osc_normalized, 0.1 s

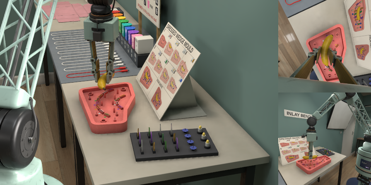R 743 -387 919, 1 0 -100, -49 -87 -1, 34. Base. Camera -959 -50 1653, 87 -25 -42, -28 -96 0

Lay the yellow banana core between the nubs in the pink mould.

[-0.068, -0.010, -0.019, -0.003, -0.002, 0.060, 1.00, 0.000, 0.000, 0.000]
